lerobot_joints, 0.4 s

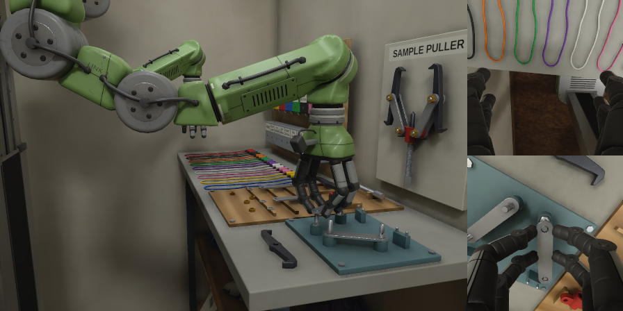R joints 12 -9 57 59 128 137 1, 499 -289 49, 1 -1 -100, -42 91 -1, 15, tips 19 -15 146, 18 15 146, -18 15 146, -18 -16 146. L joints 27 -35 87 63 64 -152 127, 393 355 119, 0 0 -100, 0 -100 0, 126, tips 18 74 147, 18 -74 147, -18 -74 147, -18 74 147. Torso joints 773. Base. Camera 153 -828 259, 30 94 -18, 95 -31 -1
{"right_j1.pos": 12.2, "right_j2.pos": -8.8, "right_j3.pos": 57.4, "right_j4.pos": 59.4, "right_j5.pos": 127.6, "right_j6.pos": 137.3, "right_j7.pos": 0.6, "right_grip.pos": 12, "right_thumb_x.pos": 18.7, "right_thumb_y.pos": -15.3, "right_thumb_z.pos": 146.2, "right_index_x.pos": 18.4, "right_index_y.pos": 15.5, "right_index_z.pos": 145.8, "right_middle_x.pos": -18.4, "right_middle_y.pos": 15.0, "right_middle_z.pos": 146.3, "right_ring_x.pos": -18.4, "right_ring_y.pos": -16.1, "right_ring_z.pos": 146.2, "left_j1.pos": 26.8, "left_j2.pos": -35.4, "left_j3.pos": 86.7, "left_j4.pos": 63.2, "left_j5.pos": 63.7, "left_j6.pos": -152.3, "left_j7.pos": 126.9, "left_grip.pos": 100, "left_thumb_x.pos": 18.4, "left_thumb_y.pos": 74.0, "left_thumb_z.pos": 146.6, "left_index_x.pos": 18.4, "left_index_y.pos": -74.1, "left_index_z.pos": 146.5, "left_middle_x.pos": -18.4, "left_middle_y.pos": -74.1, "left_middle_z.pos": 146.5, "left_ring_x.pos": -18.4, "left_ring_y.pos": 74.1, "left_ring_z.pos": 146.5, "t1.pos": 773.4, "forward.pos": 0.0, "left.pos": 0.0, "turn_left.pos": 0.0}

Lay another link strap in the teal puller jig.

{"right_j1.pos": 12.1, "right_j2.pos": -8.1, "right_j3.pos": 54.1, "right_j4.pos": 60.3, "right_j5.pos": 130.0, "right_j6.pos": 133.8, "right_j7.pos": 3.0, "right_grip.pos": 0, "right_thumb_x.pos": 18.6, "right_thumb_y.pos": -7.2, "right_thumb_z.pos": 143.4, "right_index_x.pos": 18.4, "right_index_y.pos": 4.3, "right_index_z.pos": 141.7, "right_middle_x.pos": -18.4, "right_middle_y.pos": 1.9, "right_middle_z.pos": 141.0, "right_ring_x.pos": -18.4, "right_ring_y.pos": -2.9, "right_ring_z.pos": 141.6, "left_j1.pos": 26.8, "left_j2.pos": -35.4, "left_j3.pos": 86.7, "left_j4.pos": 63.2, "left_j5.pos": 63.7, "left_j6.pos": -152.3, "left_j7.pos": 126.9, "left_grip.pos": 100, "left_thumb_x.pos": 18.4, "left_thumb_y.pos": 74.0, "left_thumb_z.pos": 146.6, "left_index_x.pos": 18.4, "left_index_y.pos": -74.1, "left_index_z.pos": 146.5, "left_middle_x.pos": -18.4, "left_middle_y.pos": -74.1, "left_middle_z.pos": 146.5, "left_ring_x.pos": -18.4, "left_ring_y.pos": 74.1, "left_ring_z.pos": 146.5, "t1.pos": 773.4, "forward.pos": 0.0, "left.pos": 0.0, "turn_left.pos": 0.0}
